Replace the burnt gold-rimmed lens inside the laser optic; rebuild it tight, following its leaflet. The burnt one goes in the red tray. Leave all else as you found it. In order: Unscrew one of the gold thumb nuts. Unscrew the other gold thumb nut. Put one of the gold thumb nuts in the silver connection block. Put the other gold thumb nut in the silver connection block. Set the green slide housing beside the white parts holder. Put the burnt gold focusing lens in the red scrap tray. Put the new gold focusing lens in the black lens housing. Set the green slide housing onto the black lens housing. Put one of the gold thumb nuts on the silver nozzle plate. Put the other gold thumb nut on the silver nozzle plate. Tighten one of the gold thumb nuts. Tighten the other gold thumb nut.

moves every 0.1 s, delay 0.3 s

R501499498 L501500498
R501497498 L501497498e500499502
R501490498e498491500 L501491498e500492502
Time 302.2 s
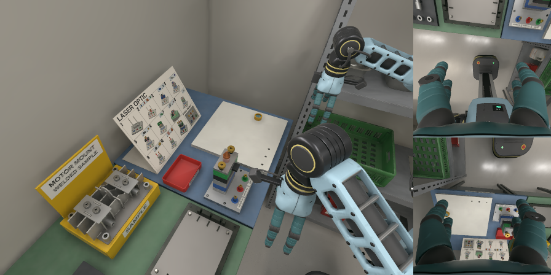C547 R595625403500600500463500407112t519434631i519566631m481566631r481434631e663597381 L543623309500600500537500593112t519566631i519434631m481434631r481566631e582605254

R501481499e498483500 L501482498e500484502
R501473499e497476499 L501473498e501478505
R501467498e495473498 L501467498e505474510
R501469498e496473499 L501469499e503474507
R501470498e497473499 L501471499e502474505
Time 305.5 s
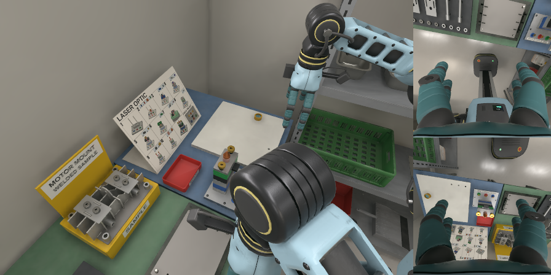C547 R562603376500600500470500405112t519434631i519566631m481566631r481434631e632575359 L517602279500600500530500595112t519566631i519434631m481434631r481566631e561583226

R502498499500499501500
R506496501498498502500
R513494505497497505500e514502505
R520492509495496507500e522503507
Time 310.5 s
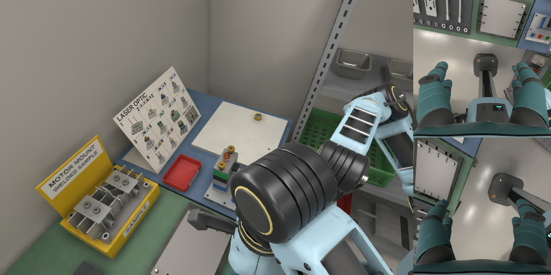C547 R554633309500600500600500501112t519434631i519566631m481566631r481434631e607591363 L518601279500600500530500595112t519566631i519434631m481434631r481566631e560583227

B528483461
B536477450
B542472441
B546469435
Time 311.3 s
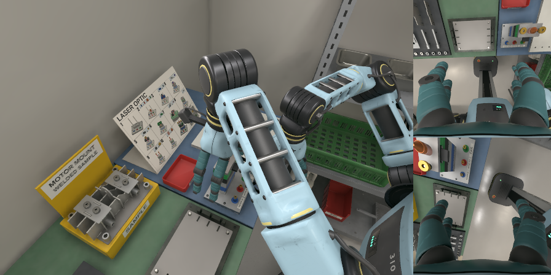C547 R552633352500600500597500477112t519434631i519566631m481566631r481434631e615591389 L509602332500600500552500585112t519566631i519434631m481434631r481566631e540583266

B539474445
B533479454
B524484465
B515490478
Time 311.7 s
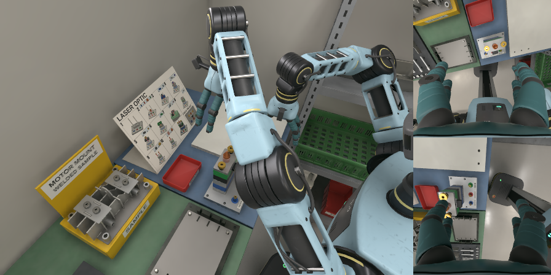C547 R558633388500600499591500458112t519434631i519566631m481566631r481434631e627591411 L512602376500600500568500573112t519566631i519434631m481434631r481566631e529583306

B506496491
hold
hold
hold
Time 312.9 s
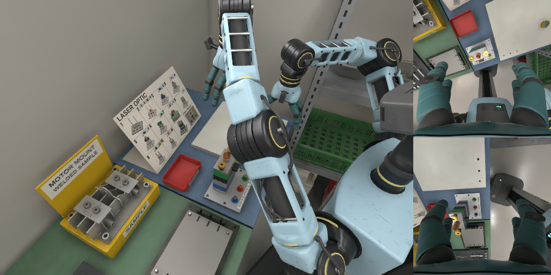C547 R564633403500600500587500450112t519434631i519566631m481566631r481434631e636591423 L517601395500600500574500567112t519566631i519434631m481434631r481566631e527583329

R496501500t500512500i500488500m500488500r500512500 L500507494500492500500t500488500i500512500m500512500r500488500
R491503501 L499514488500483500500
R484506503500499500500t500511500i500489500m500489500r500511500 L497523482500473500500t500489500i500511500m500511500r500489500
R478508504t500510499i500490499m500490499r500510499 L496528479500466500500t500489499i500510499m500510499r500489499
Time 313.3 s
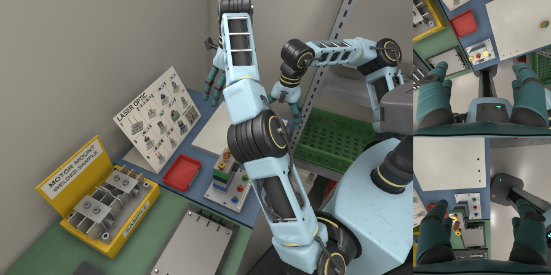C547 R563633403500600500587500450112t519435631i519565631m481565631r481435631e636591423 L517602395500600500574500567112t519566631i519434631m481434631r481566631e527583329

R473509506t500511500i500489500m500489500r500511500 L496532477500461500500t500489500i500511500m500511500r500489500
R470510507501499500500t500511500i500489500m500489500r500511500 L497533477500460500500t500489500i500511500m500511500r500489500e482495466
R469511508t500512500i500489500m500489500r500511500 L497533476500460499500t500488500i500512500m500512500r500488500e486496468
R469511508501498501500t500512500i500489500m500489500r500511500 L497533476501460499500t500488500i500511500m500511500r500489500
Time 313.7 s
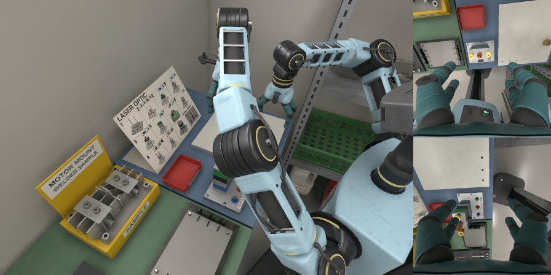C547 R558635404500600499587499451084t519451631i519551631m481551631r481449631e632592422 L516610390499600500549500587084t519549631i519449631m481449631r481551631e520581320

R469511508t500512500i500489500m500489500r500511500 L497533477500459499500t500488500i500511500m500511500r500489500
R469511508500498501500t500505500i500489500m500489500r500511500 L496533477500459500500t500495500i500511500m500511500r500489500
R470512507t500505500i500495500m500495500r500505500 L497533477500460500500t500495500i500505500m500505500r500495500e487504478
R471512504i500495500m500495500r500505500 L497533477500460500500i500505500m500505500r500495500e483510479
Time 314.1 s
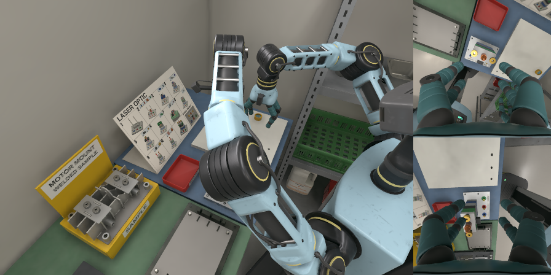C547 R547639407501600500588499452056t519465631i519538631m481538631r481462631e623593421 L514622383500600500503500600056t519534631i519462631m481462631r481538631e514580308

R475511499501499501500t500511498i500486497m500486497r500514497 L497533478500460500500t500489498i500514497m500514497r500486497e482512481
R480510493t500502499i500498499m500498499r500502499 L498532481500460499500t500499500i500502500m500502500r500498500e483514485
R485509488t500498500i500501500m500501500 L501530488500461499500i500499500m500499500r500501500e487512492
R489508486r500496501 L505528496499463500500e494508501
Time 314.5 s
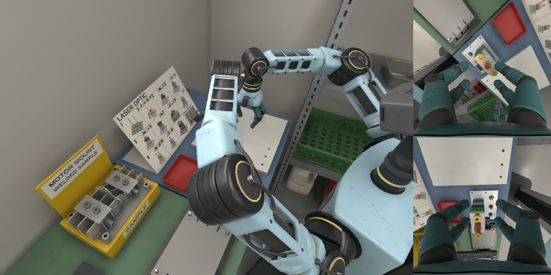C547 R536643410501600499588499453042t519472631i519530631m481530631r481470631e613596418 L513633375500600501456499590042t519528631i519470631m481470631r481530631e510581299

R493507486 L509524508499468500500i500498500m500498500e501502513
R496505489i500501500m500501500 L512519516500475500500
R498503493 L510511515500484500500
hold
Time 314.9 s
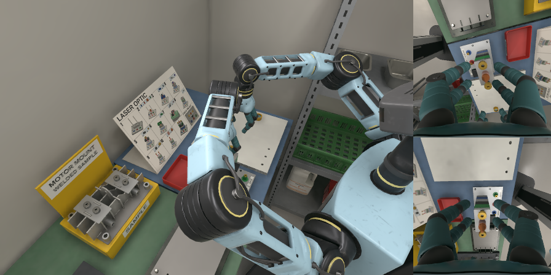C547 R531646406500600500589500454039t519472631i519528631m481528631r481472631e607598415 L513644371500600500421500561039t519527631i519472631m481472631r481527631e505584295

hold
hold
hold
hold
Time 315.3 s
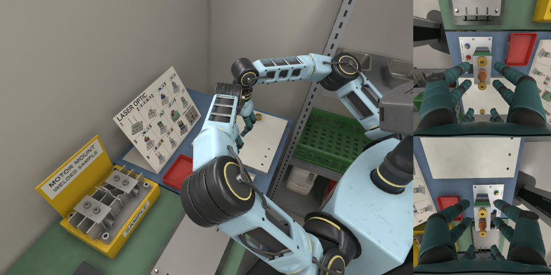C547 R529648404500600500589500454040t519472631i519528631m481528631r481472631e605598414 L515648376500600500411500546039t519528631i519472631m481472631r481528631e507584300

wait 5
L502499499
R502500500
hold
hold
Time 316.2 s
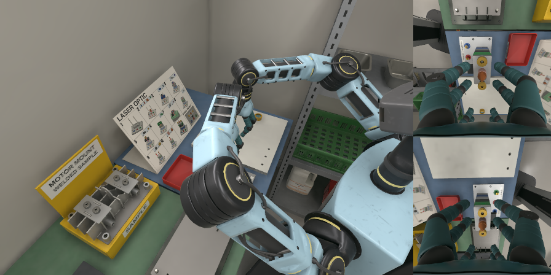C547 R529648404500600500589500454040t519472631i519528631m481528631r481472631e605598414 L515648376500600500411500546039t519528631i519472631m481472631r481528631e507584300

hold
R502505499500499500500t500512500i500488500m500488500r500512500 L501504499t500488500i500512500m500512500r500488500
R501511499 L501511499t500489497i500515496m500515496r500484496
R501518499t500503500i500497500m500497500r500502500 L501518499t500496500i500503500m500503500r500497500
R501523499t500511496i500482494m500482494r500518493 L501524499t500497501i500503501m500503501r500496501
R501527499t500503500i500497500m500497500r500503500 L501526499t500491498i500513496m500513496r500487496
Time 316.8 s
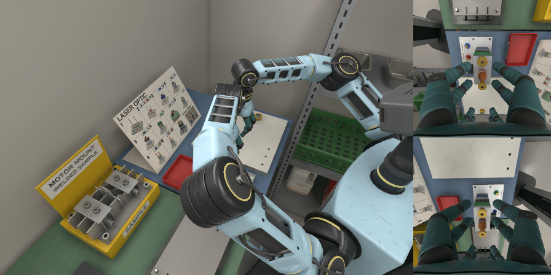C547 R530649404500600500589500454030t519478631i519523631m481523631r481477631e606599414 L515648376500600500411500546029t519522631i519477631m481477631r481523631e507584300

R501527499t500514495i500479491m500479491r500521491 L501527499t500474487i500537479m500537479r500463479
R501524499t500497502i500503502m500503502r500497502 L501523499t500494498i500507498m500507498r500492498e490513504
R501519499t500496502i500506503m500506503r500494503 L501519499t500508504i500489505m500490505r500511505e489514503
R501516499m500509504r500491504 L501515499t500509504m500489505
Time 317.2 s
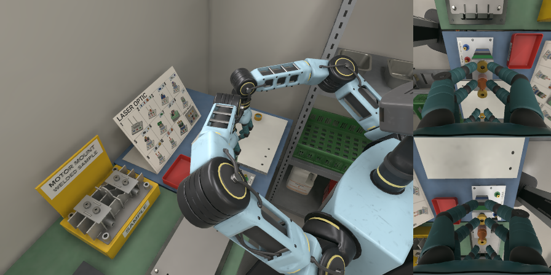C547 R529657404500600500589500455010t519486630i519512629m481512629r481488629e605601416 L515657376500600500411500546008t519513630i519488629m481488629r481511629e505586301

R501512499500500500500 L501512499i500491504
R502508499 L501508499
R502503498i500501500 L502504499m500499500r500501500
R506501493 L506501495
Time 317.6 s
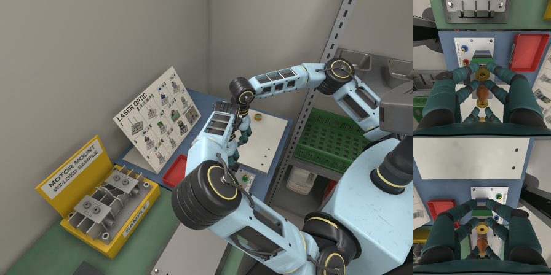C547 R529664404500600500589500455014t519484631i519515631m481515631r481486631e605604417 L515663375500600500411500546012t519515631i519487630m481486630r481514631e502590302

R508499486 L509500488
R504499476 L505499478
R497499469 L498499470e491506472
R485499468 L486500470e487513472
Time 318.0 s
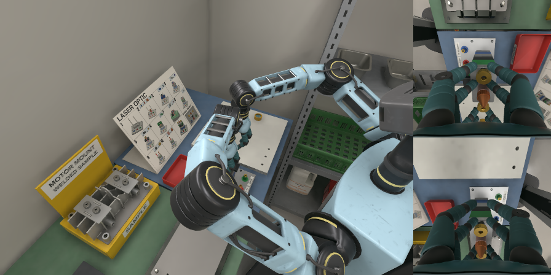C547 R530665402500600500589500455016t519484631i519516631m481516631r481485631e605605418 L516665375500600500411500546016t519516631i519484631m481484631r481516631e502590302

R476498473r500510498 L476500474r500486497e487515480
R475497491r500516496 L476499491r500481496
R482499514500499500500 L482498514r500489497
R494502531r500502499 L496500532r500498500
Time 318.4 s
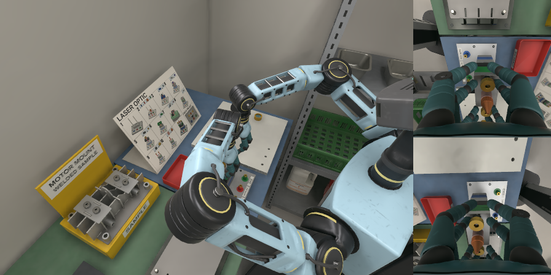C547 R528666396500600500589500454016t519484631i519516631m481516631r481473634e603604415 L514665369500600500411500546016t519516631i519484631m481484631r481527633e499592295

R506502537i500496499 L508501536r500502501
R520501531r500498501 L520500529r500503501
R529502526m500488498 L528502524m500512498
R528502507m500483497e523490513 L526501507m500516497
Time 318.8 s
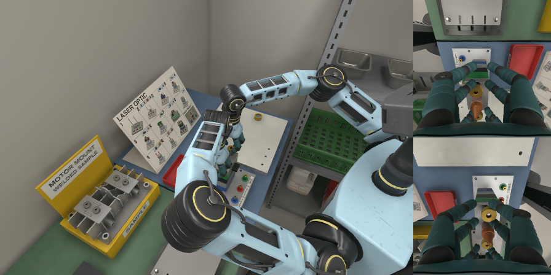C547 R522665396501600499589499455018t519484631i519518632m481523633r481486630e597606411 L508665369500600499411501546016t519516631i519484631m481477632r481513630e498594296

R521500483m500491498e513489504 L519500484501499500500m500508498
R508497465m500498499 L507498467m500502500
R496497463m500501500 L496498462t500496499m500499500
R483498470m500502500 L483499469
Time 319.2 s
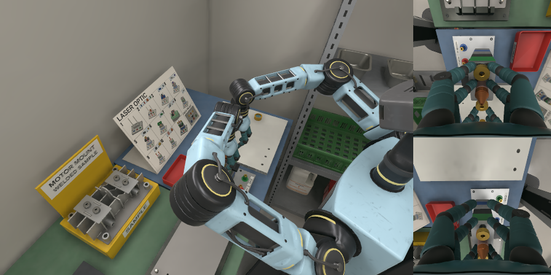C547 R531666405500600499589500455016t519484631i519516631m481515631r481484631e605605418 L516665377500600499411500546020t519518631i519482632m481485631r481516631e500593304

R472499474r500510498 L474500475t500499500r500486497e494505481
R472498489r500517496 L474499491r500482496
R480498512 L482498512
R495501531r500503499 L496500531r500498499
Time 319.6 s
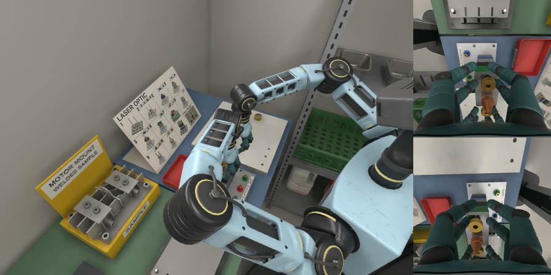C547 R529666397501600500589499453016t519484631i519516631m481515631r481472634e603603415 L514665369500600500411500546017t519516631i519483631m481485631r481528633e498593294

R507502537r500499500 L508501536
R520501531 L520500530m500501500r500502501
R529502526m500489498 L528501524m500511498
R528502509m500484497 L526501507m500516497
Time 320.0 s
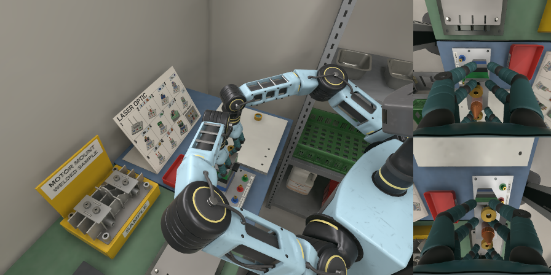C547 R522665396501600499589499455018t519484631i519518632m481522632r481486630e597606411 L508665369501600499411501546016t519516631i519483631m481478632r481514630e498594296

R521500484m500492498 L519500484m500508498r500501500
R508497466m500498500 L507498467m500502500
R495497462m500501500 L497498462
R482498470r500501500 L483499469
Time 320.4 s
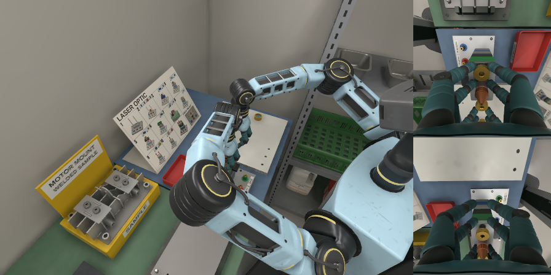C547 R531666405500600499589500455016t519484631i519516631m481516631r481485631e605605418 L516665377500600499411500546020t519518632i519482632m481484631r481516631e500593304

R471499473 L473499476m500499500r500486497e495506481
R471498487m500501500r500515497 L473499489r500481496
R480498511r500512497 L482498511r500488497
R495501531r500504499 L497500531r500497500
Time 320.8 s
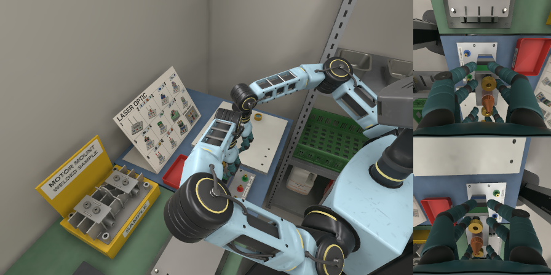C547 R529666397500600500588499453016t519484631i519516631m481515631r481472633e603603416 L514665369500600500411500546017t519516631i519483631m481485631r481528633e498593295

R506502538r500499500 L508501537r500502501
R519501531r500499501 L520500529
R528502525m500488498 L527499522m500514497
R528502506m500483497e522489513 L526499504m500517496
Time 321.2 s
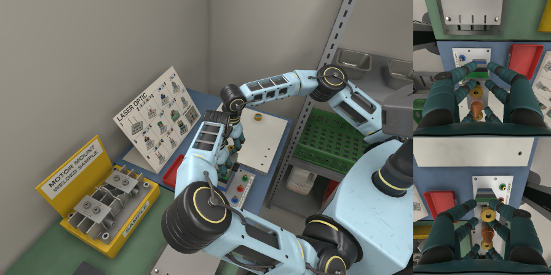C547 R522665396501600499589499455018t519483631i519518632m481522632r481485631e597606411 L509665370501600499411501546017t519516631i519483631m481476633r481514630e498594296

R522500483m500491498 L520499483m500508498
R509497467m500498500 L507497467i500502499m500501500
R496497464m500501500 L496498463
R482499470r500502499 L483500470
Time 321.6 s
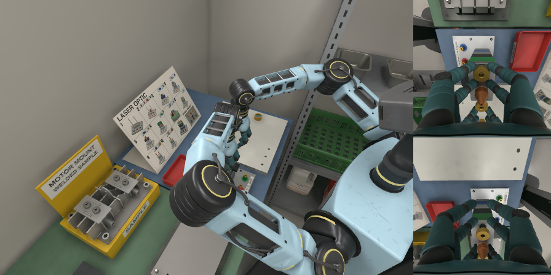C547 R531666404500600499589500455016t519484631i519516631m481516631r481484632e605605417 L516665377500600499411500546020t519518632i519482632m481485631r481516631e500593304

R471499473r500508497 L473499475r500486496
R472498488m500501500r500516496 L474498490m500499500r500482495e498503499
R480498512 L482498511r500489497
R494500532r500503499 L496500531r500498500
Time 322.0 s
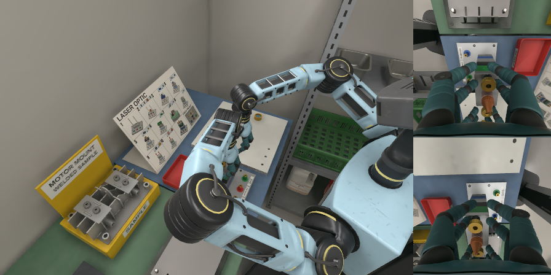C547 R529666397500600500588499453016t519484631i519516631m481515631r481472634e603603415 L514665369500600500411500546016t519516631i519484631m481485631r481527634e498593295

R506502538r500499500 L508501537r500502501
R519501531 L520500529
R529502525m500488498 L528499522m500513497
R528501506m500483497 L526500505m500517496
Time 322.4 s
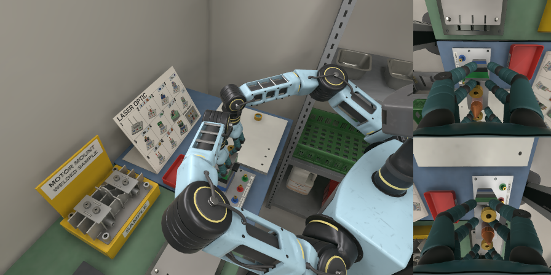C547 R522665396501600499589499455018t519483631i519518632m481522632r481486630e597606411 L508665370501600499411501546016t519516631i519484631m481476633r481514630e498594296

R522500483m500491498 L520499483m500508498
R508498467m500498500 L507498467m500502500
R496497464m500501500 L496498463i500501500m500499501
R482498470 L482499470m500498501
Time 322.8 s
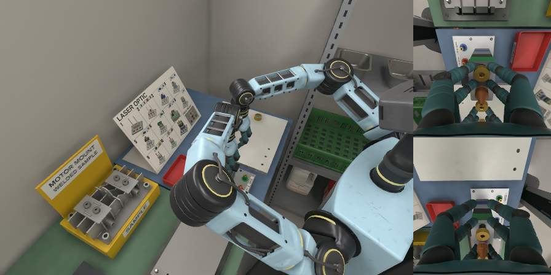C547 R531666404500600499589500455016t519484631i519516631m481516631r481484631e605605417 L516665377500600499411500546019t519518632i519483631m481485631r481516631e500593304

R472498473r500508499 L473499475r500486497
R472498489r500516497 L474498490r500483496
R480499512 L482498512
R494501532r500503499 L496500531r500498499e505498531
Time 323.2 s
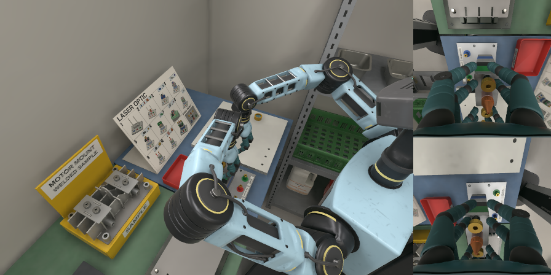C547 R529666397501600500589499453016t519484631i519516631m481515631r481472633e603603415 L514665369500600500411500546016t519516631i519484631m481485631r481527633e498593295

R506502538r500499500 L508501537r500502501
R520501531 L520500529
R529500524m500488497 L528499522m500513497
R528500506m500483496 L527499505m500517496r500501500
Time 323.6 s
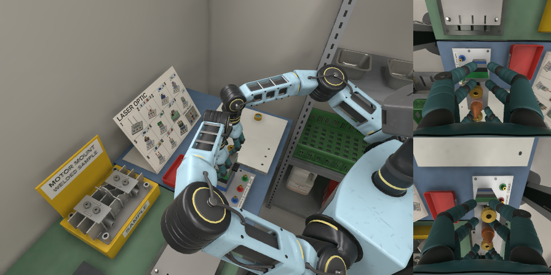C547 R522665396501600499589499455018t519483631i519518632m481522633r481486631e597606411 L508665370501600499411501546016t519516631i519484631m481476633r481514630e498595296

R522499483m500492498 L520499483m500509497
R508498467m500498500e500491495 L507498467m500502499
R496498464m500501501 L496498463m500499501
R484499474 L484499472m500498501r500496499
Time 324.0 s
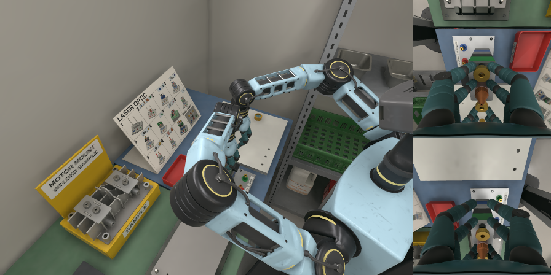C547 R531666404500600500589500455016t519484631i519516631m481516631r481484631e605605418 L516665377500600499411500546019t519518632i519483631m481485631r481516631e500593304

R476499479m500501500r500510498 L477499478r500486497
R481497486r500516497 L481498485r500482496
Rr500514497
Rr500503499 Lr500498499
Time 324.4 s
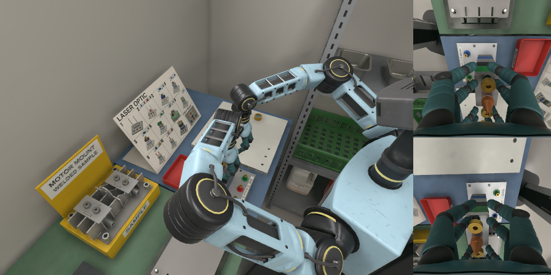C547 R529666397500600500589499454016t519484631i519516631m481516631r481473633e604603415 L514665369500600500411500546016t519516631i519484631m481485631r481527633e498593295

Rr500499500 Lr500502501
hold
Rr500498501
hold
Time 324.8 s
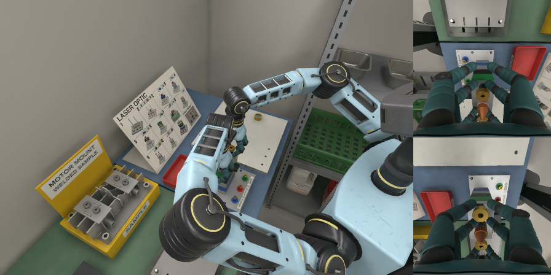C547 R525665394501600500589499455016t519483631i519516631m481516631r481487631e599604412 L511665366500600500411500546016t519516631i519484631m481484631r481513630e497594292

R501499500r500499500 L501499500r500501500
R497499506 L498499507
R494499512 L495499515
R497499522 L498499524
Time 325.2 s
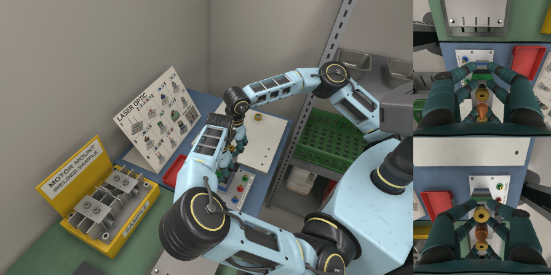C547 R525665394501600500589499455016t519484631i519516631m481516631r481484631e599604412 L510665366500600501411500546016t519516631i519484631m481484631r481515631e497594292

R505499529 L506499530
R517499530m500494499 L518499529e509494529
R526500524m500487497 L526499523m500512497
R526500505m500484496 L525499505m500516496
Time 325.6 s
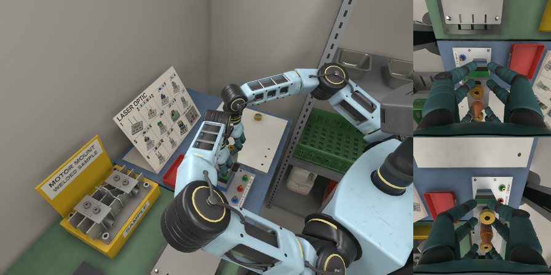C547 R523665397501600500589499455016t519484631i519516631m481524633r481484631e598605412 L509665370501600500411501546016t519516631i519484631m481476633r481516631e498594296

R521499482m500493498 L520499483m500507498
R508498467m500499500 L507498468m500501500
R496498465m500502501 L496498464
R482499470 L482500470
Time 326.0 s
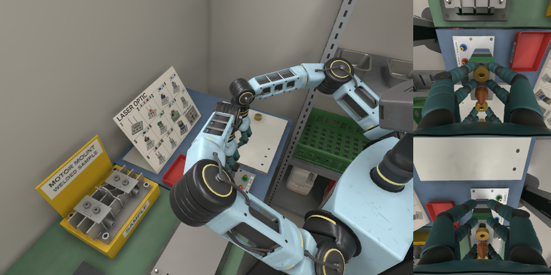C547 R531665404500600499589500455016t519484631i519516631m481515631r481484631e605604417 L516665377500600500411500546019t519518632i519483631m481485631r481516631e500592304

R472499473r500509498 L474499475m500499500r500486497
R472497489r500516497 L474498490r500482496
R480498512r500512497 L482498512r500489497
R494501531r500503499 L496500532r500498499
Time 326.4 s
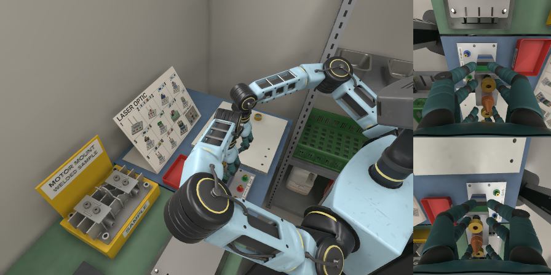C547 R529665397501600500589499453016t519484631i519516631m481515631r481472633e603603415 L514665369500600500411500546016t519516631i519484631m481485631r481527633e498593294

R506502537r500499500 L508501537r500502501
R520501531 L520500530r500503501e510494528
R529501525m500488497 L528499522m500513497
R529500506m500483496 L527499505m500517496
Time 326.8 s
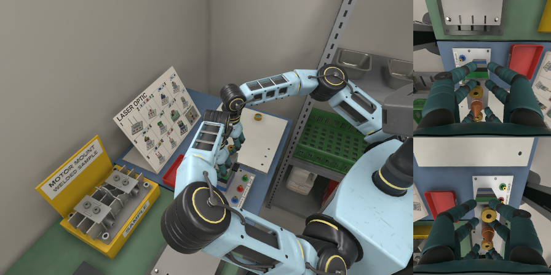C547 R522664396501600499589499455018t519483631i519518632m481522633r481486630e597606411 L508665370501600499411501546016t519516631i519484631m481477633r481514630e498594296

R522499483m500491498 L520499483m500508498
R508498466m500498500 L507498467m500501500
R495498463m500501500 L496498463
R482499470r500501500 L482500470
